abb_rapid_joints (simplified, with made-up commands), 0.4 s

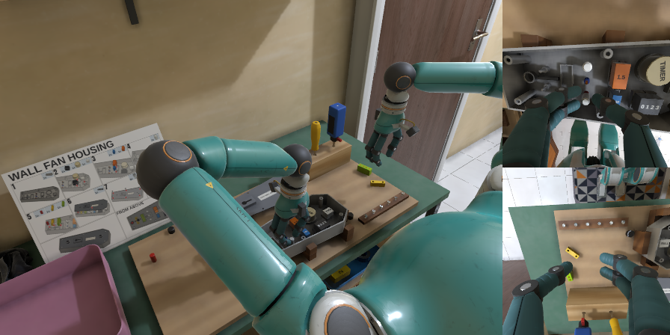R joints 123 96 -78 122 111 -93 -37, 415 -292 173, 0 1 -100, 0 100 1, 39, tips 0 -29 145, 12 28 147, -12 28 147. L joints 143 51 -105 120 -71 67 -1, 395 55 87, 1 5 -100, 0 -100 -5, 15, tips 0 17 146, 12 -15 146, -12 -16 146. Torso joints 381. Base. Camera -51 397 736, 70 -38 -60, -53 -85 -7
T_ROB_R: MoveAbsJ [122.5,96.3,-77.9,121.6,111.0,-92.7,-36.9], v10, fine, tool0;
T_ROB_R: g_MoveTo 39.3;
T_ROB_R: Set_thumb [0.0,-28.6,145.3];
T_ROB_R: Set_index [11.5,27.6,146.8];
T_ROB_R: Set_middle [-11.5,27.9,146.7];
T_ROB_L: MoveAbsJ [142.7,51.0,-105.5,120.1,-70.7,66.6,-0.8], v10, fine, tool0;
T_ROB_L: g_MoveTo 15.4;
T_ROB_L: Set_thumb [0.0,16.8,145.6];
T_ROB_L: Set_index [11.5,-15.1,146.2];
T_ROB_L: Set_middle [-11.5,-16.2,146.4];
Set_torso [381.3];
Set_base [0.0,0.0,0.0];

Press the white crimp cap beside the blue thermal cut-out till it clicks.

T_ROB_R: g_MoveTo 39.4;
T_ROB_R: Set_thumb [0.0,-28.0,145.3];
T_ROB_R: Set_index [11.5,27.0,146.7];
T_ROB_R: Set_middle [-11.5,28.0,146.6];
T_ROB_L: MoveAbsJ [142.3,56.1,-103.6,122.6,-70.4,67.6,-10.2], v60, fine, tool0;
T_ROB_L: g_MoveTo 16.1;
T_ROB_L: Set_thumb [0.0,16.4,145.7];
T_ROB_L: Set_index [11.5,-14.8,146.3];
T_ROB_L: Set_middle [-11.5,-16.9,146.9];
Set_base [-0.2,-0.1,0.0];
